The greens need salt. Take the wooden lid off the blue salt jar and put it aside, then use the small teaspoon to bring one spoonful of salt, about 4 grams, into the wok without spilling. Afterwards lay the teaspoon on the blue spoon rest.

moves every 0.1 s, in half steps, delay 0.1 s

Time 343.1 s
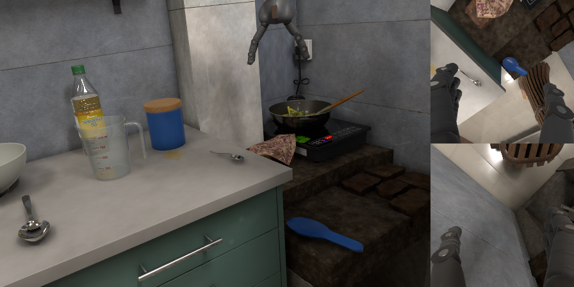C520 R696648440500600500403500523126t500425645i523574647m500574647r477574647e682550365 L543533496500600500597500478126t500576645i523426647m500426647r477426647e497467425

hold
L494502501500496500500e501458508
L488506506500488500500e509398520
L486510512499484502500e518386529
L489510514497484500500
L482510516499480502500
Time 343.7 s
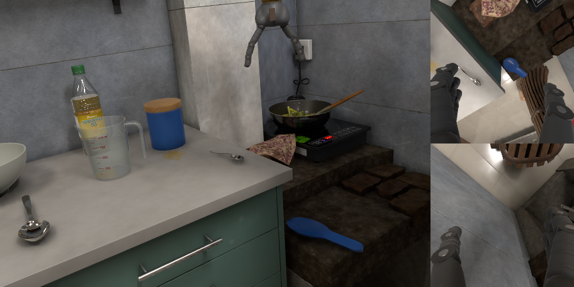C520 R696648440500600500403500523126t500425645i523574647m500574647r477574647e683550365 L541535498499600499599501486126t500576645i523426647m500426647r477426647e498450428

L470512522498472506500
L461514520497466508500
L458508521497466510500
L456504516497466510500
L453502514497466510500
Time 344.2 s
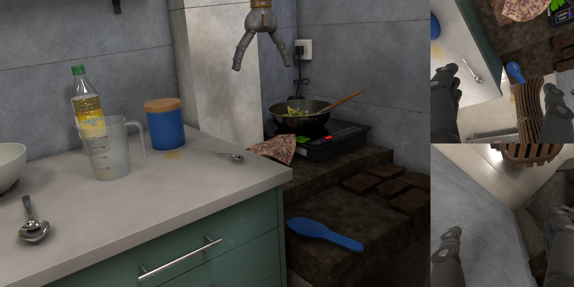C520 R696648440500600500403500523126t500425645i523574647m500574647r477574647e682550365 L531537503494600495599507514126t500576645i523426647m500426647r477426647e506436437

L450502512498468512500
L449500510501468511500
L448498507501466511500
L445498505501466511500
L443496504501466511500
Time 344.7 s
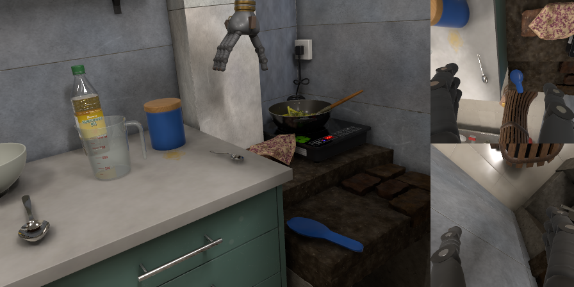C520 R696648440500600500403500523126t500425645i523574647m500574647r477574647e682550365 L517538506486599491588516545126t500576645i523426647m500426647r477426647e508435440

L445496502501466511500
L442494502503468512500
L440494501503468512500
L442496500504466511500
L443496498505466509500
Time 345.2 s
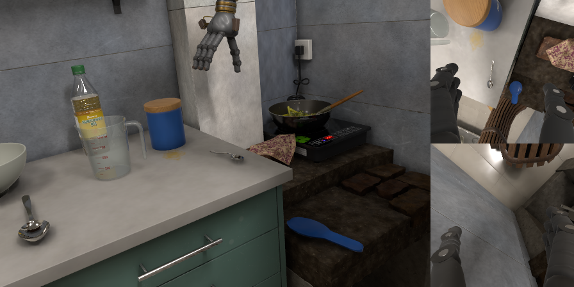C520 R696648440500600500403500523126t500425645i523574647m500574647r477574647e682550365 L501537507479597488567523570126t500576645i523426647m500426647r477426647e506438439

L442496500507466511500
L440498498506468512500
L443500498507468511500
L444502499508468509500
L443504501510468510500
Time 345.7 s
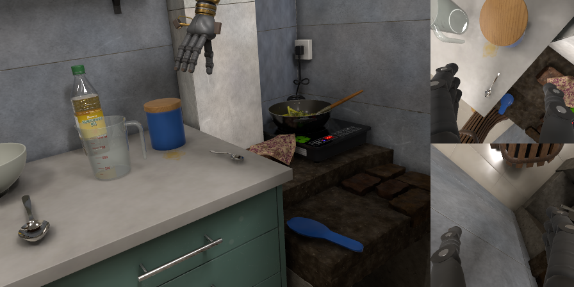C520 R696648440500600500403500523126t500425645i523574647m500574647r477574647e682550365 L485536507475596487540523589126t500576645i523426647m500426647r477426647e504442438

L445506502510468510500
L448508505513468510500
L451512510515468510500
L452518513515470510500
L453522514515470510500
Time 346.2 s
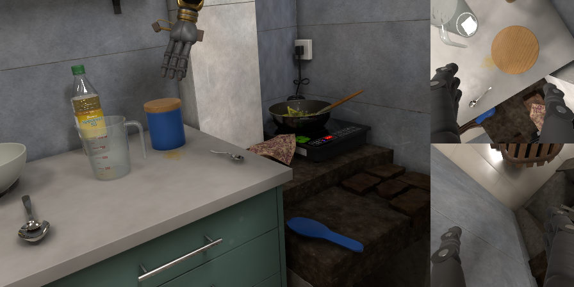C520 R696648440500600500403500523126t500425645i523574647m500574647r477574647e682550365 L470539509470595489509514599126t500576645i523426647m500426647r477426647e505444440

L455528515517470511500
L456534516518472509500
L467526512514480508500
L485510506
L497502500502498501500
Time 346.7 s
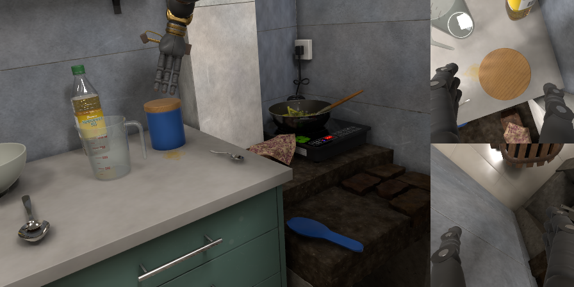C520 R696648440500600500403500523126t500425645i523574647m500574647r477574647e682550365 L460546512464593494485500599126t500576645i523426647m500426647r477426647e510446449

hold
hold
hold
L497496498
L492492497
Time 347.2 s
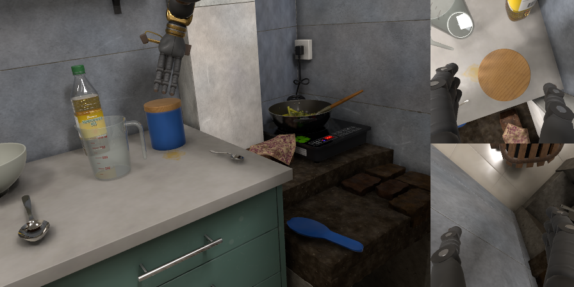C520 R696648440500600500403500523126t500425645i523574647m500574647r477574647e682550365 L459546512464593494484500599126t500576645i523426647m500426647r477426647e510447449

L489490494
L485486490502500501500
L480484489
L477482487502500501500
L473482486500500503500
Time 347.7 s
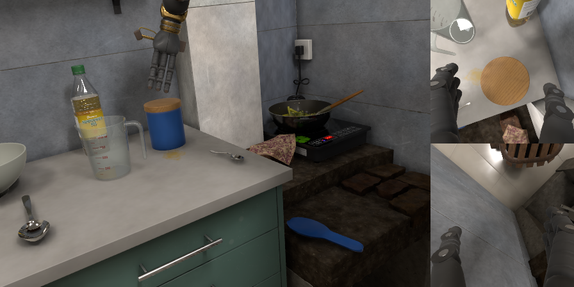C520 R696648440500600500403500523126t500425645i523574647m500574647r477574647e682550365 L455543510464593495484499599126t500576645i523426647m500426647r477426647e508447446

L471480485500500503500
L471480482
L471482479502500501500
L469486478502498504500
L470490476
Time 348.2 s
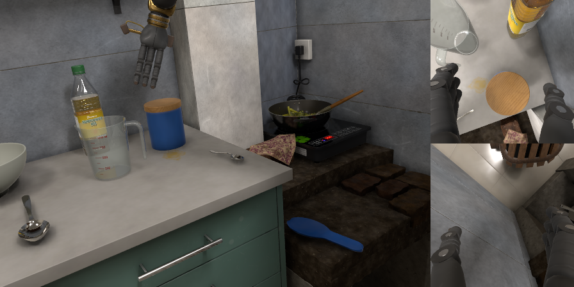C520 R696648440500600500403500523126t500425645i523574647m500574647r477574647e682550365 L447538506462593496484498599126t500576645i523426647m500426647r477426647e503449437

L473492476
L475496477
L477500477499498502500
L481504479
L487510484e488546473
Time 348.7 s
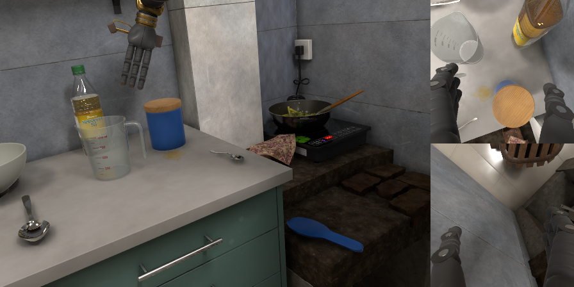C520 R696648440500600500403500523126t500425645i523574647m500574647r477574647e682550365 L441537500461592496483497599126t500576645i523426647m500426647r477426647e498457429

L492514488500498500500e491558473
L498518493e496556479
L501518496e499548492
L507518501498500499500
L512520507
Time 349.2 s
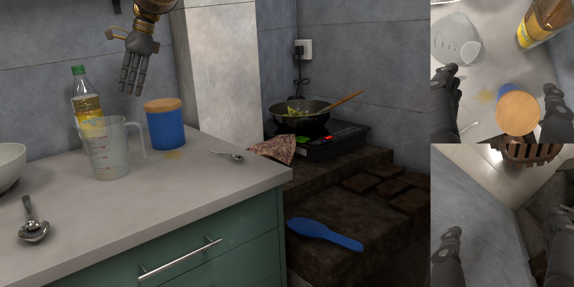C520 R696648440500600500403500523126t500425645i523574647m500574647r477574647e682550365 L439541497462592495482498598126t500576645i523426647m500426647r477426647e497470424

L517520514
L520518516498500499500
L524516519
L525514523
L527510524498502499500
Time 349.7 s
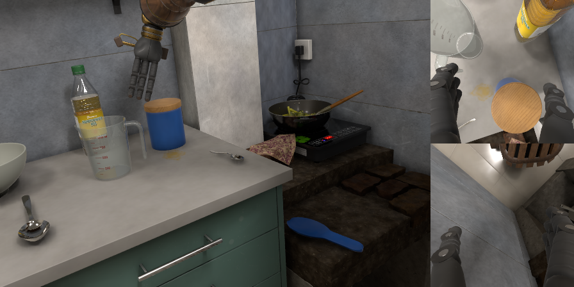C520 R696648440500600500403500523126t500425645i523574647m500574647r477574647e682550365 L444546502463593494482499598126t500576645i523426647m500426647r477426647e500484426

L529508525
L527506527501502498500
L527504527
L525500523500502500500
L524500521
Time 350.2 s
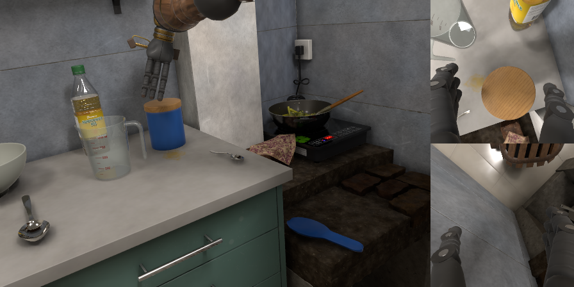C520 R696648440500600500403500523126t500425645i523574647m500574647r477574647e682550365 L452548509464593495483499599126t500576645i523426647m500426647r477426647e505492432

L521498519
L518498516
L511498511498500499500
L508498506
L505498504
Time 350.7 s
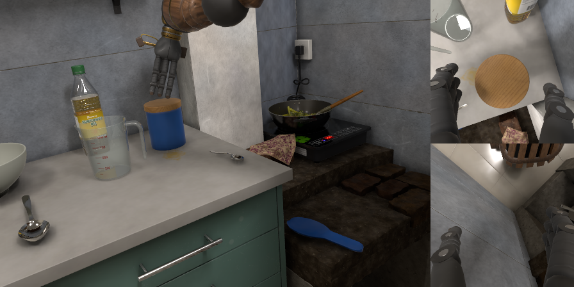C520 R696648440500600500403500523126t500425645i523574647m500574647r477574647e682550365 L456548513464593494484500599126t500576645i523426647m500426647r477426647e509496437

hold
hold
L498528496503502500500
L498554496
L500550497
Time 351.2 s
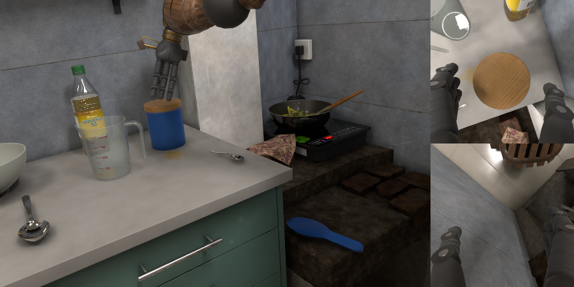C520 R696648440500600500403500523126t500425645i523574647m500574647r477574647e682550365 L456552513465593495485500599126t500576645i523426647m500426647r477426647e509496437

L500532500
L500522500
L501518498
L501510498
hold
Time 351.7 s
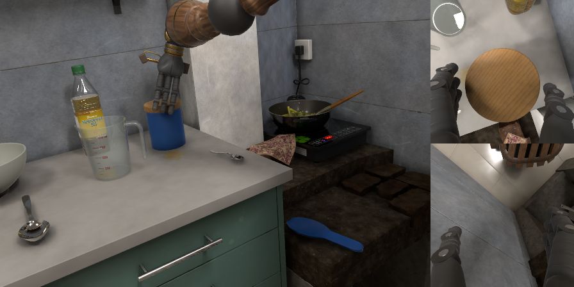C520 R696648440500600500403500523126t500425645i523574647m500574647r477574647e682550365 L456560513465593495485499599126t500576645i523426647m500426647r477426647e511500437

L500500500
hold
Lt500496500i500504500m500504500r500504500
Lt500488500i500512500m500512500r500512500
Lt500488500i500512500m500512500r500512500
Lt500490500i500511500m500511500r500511500
Lt500496500i500504500m500504500r500504500
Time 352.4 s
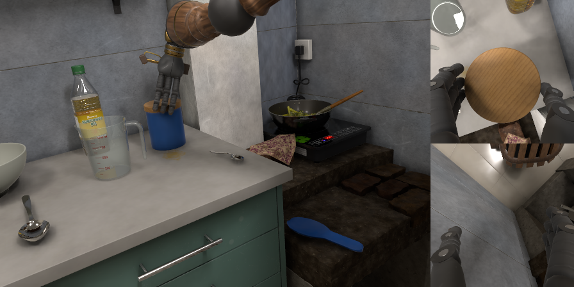C520 R696648440500600500403500523126t500425645i523574647m500574647r477574647e682550365 L456560513465593495485499599112t500566645i523436647m500436647r477436647e511500437

Lt500501501i500500501m500501500r500500501
Lt500493503i500503501m500505501r500503501
Lt500484504i500508501m500510502r500508501
Lt500480503i500510501m500511502r500510501
Lt500480502i500510500m500514501r500511500
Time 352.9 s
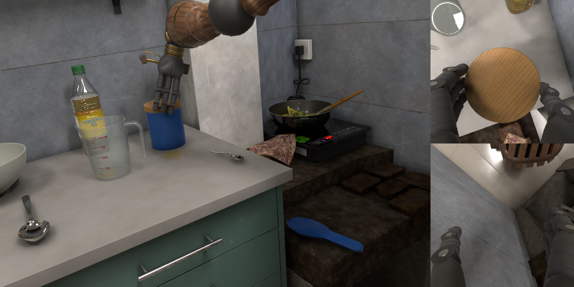C520 R696648440500600500403500523126t500425645i523574647m500574647r477574647e682550365 L456560513465593496485499599109t500565646i523442648m500438647r477442648e511500437

Lt500479501
hold
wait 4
L500496497t500481503m500513502r500509501
Lt500482503i500508501
Lm500512502r500508501
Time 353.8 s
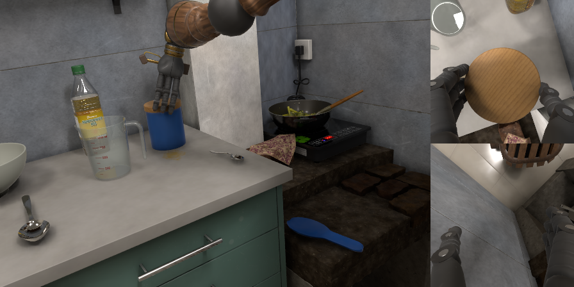C520 R696648440500600500403500523126t500425645i523574647m500574647r477574647e682550365 L456561513465593495485499599108t500564645i523443647m500439646r477442647e511500437

Lt500483502
Li500507501
L500490500
L501478498
L500462497
L502456497
L504462488497492500500t500482502i500509501r500509501
L509474469494478501500
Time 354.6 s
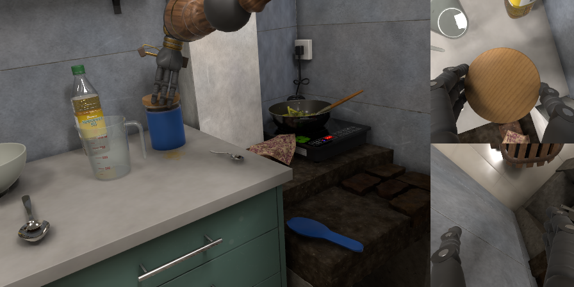C520 R696648440500600500403500523126t500425645i523574647m500574647r477574647e682550365 L456554513464593495485499599108t500564645i523443647m500439647r477442647e509498436

L513484454493468502500
L514486450493466502500
L515488448493466502500
L517492447490466503500
L517496450490466503500
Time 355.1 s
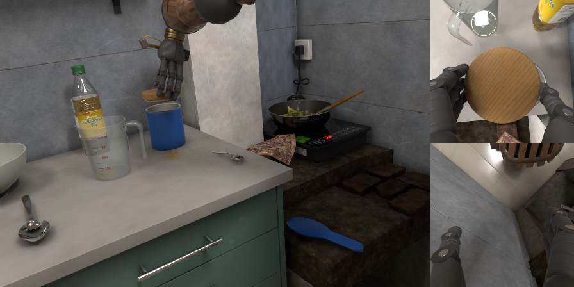C520 R696648440500600500403500523126t500425645i523574647m500574647r477574647e682550365 L460549501466592481459504591108t500564645i523443647m500439647r477442647e504493430

L517502452492466504500
L517508452492466504500
L518514451492466504500
L520528452495466503500
L522546453499466504500
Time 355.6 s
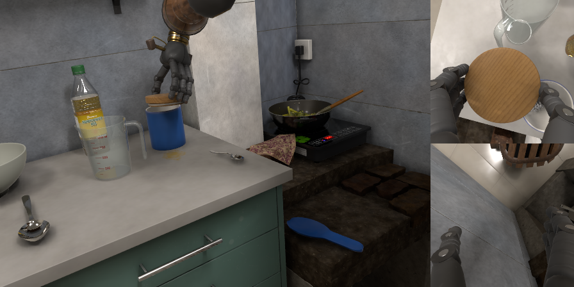C520 R696648440500600500403500523126t500425645i523574647m500574647r477574647e682550365 L464551487471589463432508573108t500564645i523443647m500439647r477442647e502490426

L521566458503470502500
L517582462510474500500
L510592467517478498500
L506592469520482498500
L503578477517486498500
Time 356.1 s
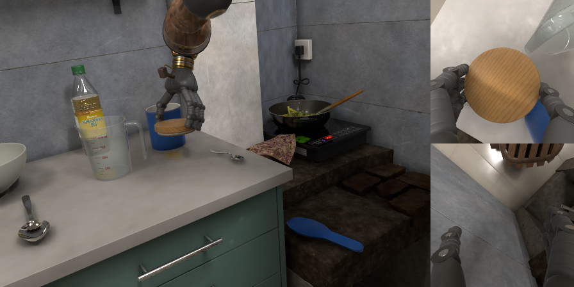C520 R696648440500600500403500523126t500425645i523574647m500574647r477574647e682550365 L469570476480590462415503552108t500564645i523443647m500439647r477442647e500491419

L503552490
L501536498
L502532501
L502522501
L500508500
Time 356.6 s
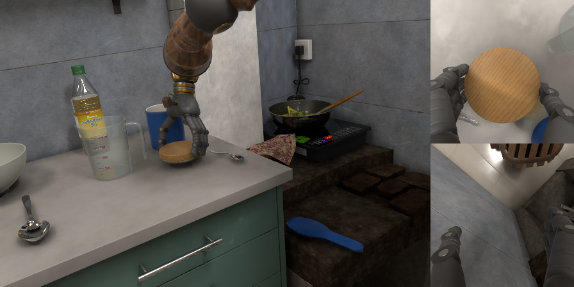C520 R696648440500600500403500523126t500425645i523574647m500574647r477574647e682550365 L470585474483593468412500547108t500564645i523443647m500439647r477442647e502498416

hold
hold
hold
L500502500
L500506500
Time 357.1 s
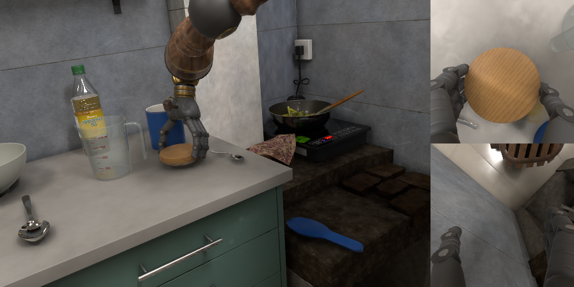C520 R696648440500600500403500523126t500425645i523574647m500574647r477574647e682550365 L470586474483593468412500547108t500564645i523443647m500439647r477442647e503500416

L500508500
L500508500
L501508498
L500506500
L500498500
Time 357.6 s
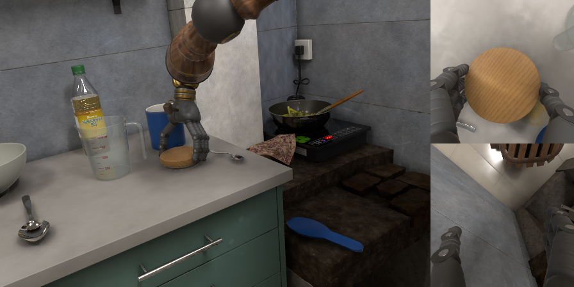C520 R696648440500600500403500523126t500425645i523574647m500574647r477574647e682550365 L470589474483593468412500547108t500564645i523443647m500439647r477442647e504502417

hold
hold
hold
hold
hold
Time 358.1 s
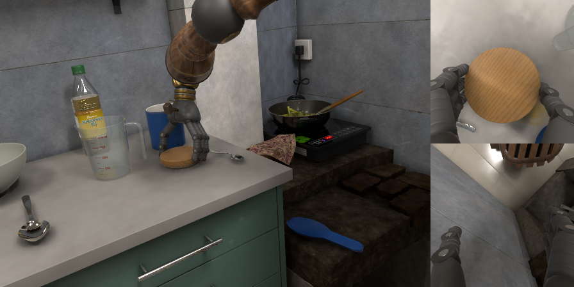C520 R696648440500600500403500523126t500425645i523574647m500574647r477574647e682550365 L470588474483593468412500547108t500564645i523443647m500439647r477442647e504502416

Lt500487502i500507501m500510501r500508501
L500500500t500495501i500503500m500504500r500503500
Lt500501500i500499500m500499500r500499500
Lt500502500i500498500m500498500r500498500
Lt500503500i500497500m500497500r500497500
Lt500503500i500496500m500496500r500496500
Lt500509500i500488500m500493501r500487500
Lt500507500i500488500m500492501
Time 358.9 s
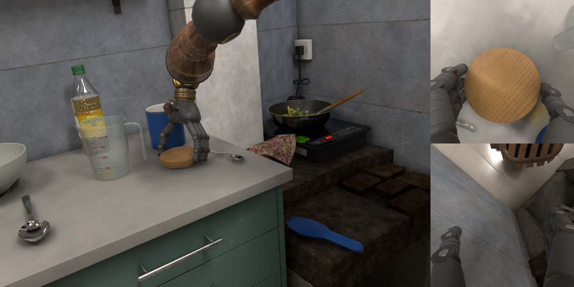C520 R696648440500600500403500523126t500425645i523574647m500574647r477574647e682550365 L470589474483593468412500547114t500568645i523440647m500436646r477439647e504502417

hold
Lm500498500
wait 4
L500498500
L502486501
L503470505
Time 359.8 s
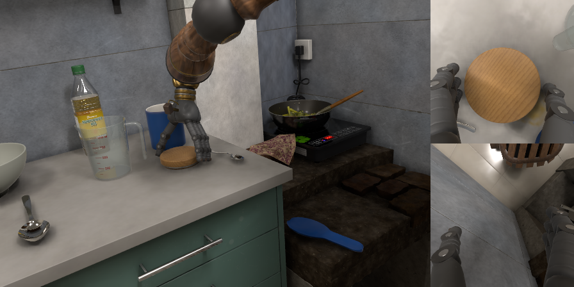C520 R696648440500600500403500523126t500425645i523574647m500574647r477574647e682550365 L470588474483593468412500547126t500575645i523427647m500427647r477427647e504502417

L509454517
L516446528
L513462523
hold
hold
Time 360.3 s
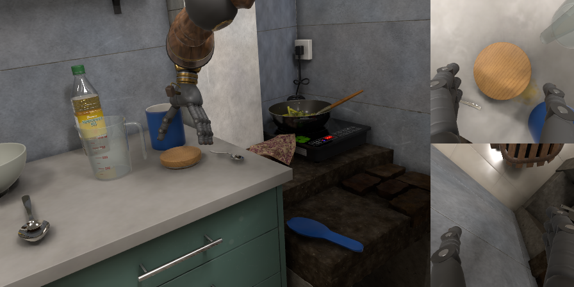C520 R696648440500600500403500523126t500425645i523574647m500574647r477574647e682550365 L472578478483593468412500547126t500575645i523427647m500427647r477427647e502496418

hold
hold
hold
Li500498499r500499499
Li500491496r500492496
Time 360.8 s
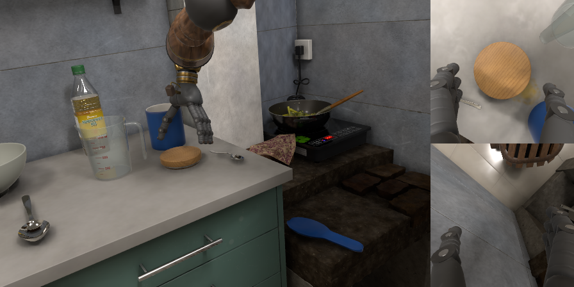C520 R696648440500600500403500523126t500425645i523574647m500574647r477574647e682550365 L472578478483593468412500547126t500575645i523427647m500427647r477427647e502496418

Li500483492m500499500r500486493
Li500480489r500479489
Li500480487r500479487
Lr500483489
Li500490492
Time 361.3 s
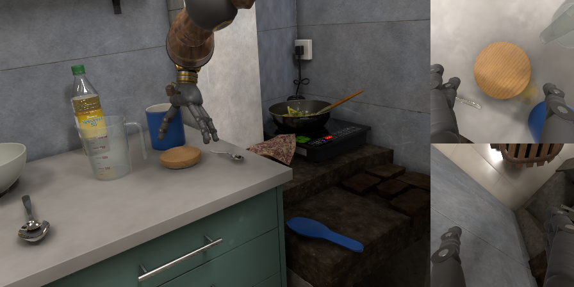C520 R696648440500600500403500523126t500425645i523574647m500574647r477574647e682550365 L472578478483593468412500547126t500575645i523407637m500426647r477407636e502496418

Li500495496
hold
L504496501501494498500t500492500m500508500
L512492501503480500500t500488500m500512500
L518488504504470501500t500488500m500511500
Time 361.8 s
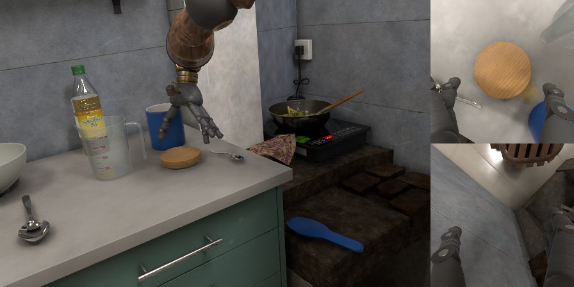C520 R696648440500600500403500523126t500425645i523574647m500574647r477574647e682550365 L473578478484593468411500546126t500574645i523397629m500428647r477398630e502496418

L519488505504466501500t500491499m500510499
L519490505503464500500t500493500m500511500
L521490506504466498500t500494500m500511500
L521492506504466498500t500494500m500512500
L519492505503466500500t500493500m500511498
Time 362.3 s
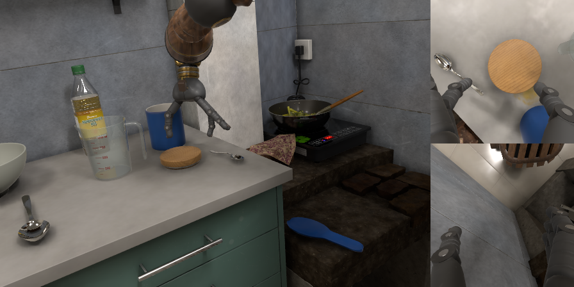C520 R696648440500600500403500523126t500425645i523574647m500574647r477574647e682550365 L478575480494595468401499516095t500559645i523397629m500447647r477399630e501494419

L521492506503466500500t500492499m500511493
L521494506503466500500t500492500m500512487
L521496506501466498500t500491499m500512486
L519498508501466498500t500491496m500511490
L519500508501466498500t500491493m500510496
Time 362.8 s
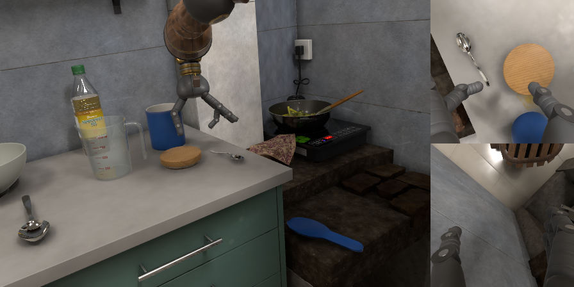C520 R696648440500600500403500523126t500425645i523574647m500574647r477574647e682550365 L484574482504595470401499483066t500550645i523397629m500466635r477399630e501493419

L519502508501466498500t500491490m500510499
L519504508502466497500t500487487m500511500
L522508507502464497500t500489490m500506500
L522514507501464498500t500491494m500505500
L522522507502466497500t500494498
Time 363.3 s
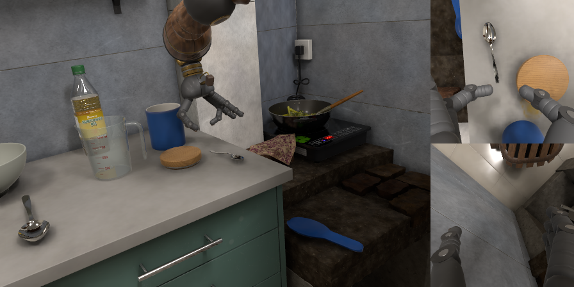C520 R696648440500600500403500523126t500425645i523574647m500574647r477574647e682550365 L490575484515596475412501452034t500532631i523397629m500480631r477399630e501494419

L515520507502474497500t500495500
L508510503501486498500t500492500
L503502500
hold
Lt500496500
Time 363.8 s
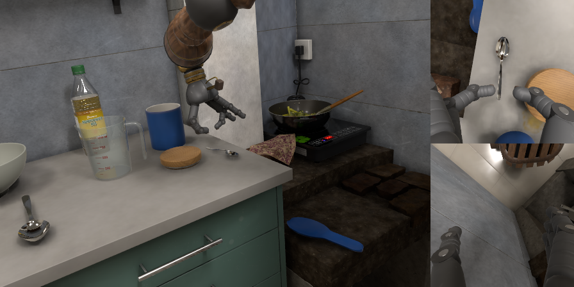C520 R696648440500600500403500523126t500425645i523574647m500574647r477574647e682550365 L493579485522595479424503436023t500523629i523397629m500483631r477399630e502496419

Lt500500499m500503499
L503508502506500502500t500499500m500500499
L508528506512500507500t500499499i500501501m500504498r500499499
L514542508517502508500t500498500i500501500m500499500
L517548508519502508500
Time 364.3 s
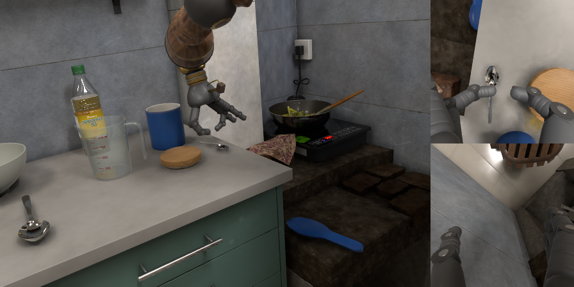C520 R696648440500600500403500523126t500425645i523574647m500574647r477574647e682550365 L494581486519597484423504436019t500521629i523397629m500484630r477399630e501495417

L512546507517500508500i500499499r500498498
L506540505i500496496
L502528501i500496496
L502514501i500496496
Li500498498
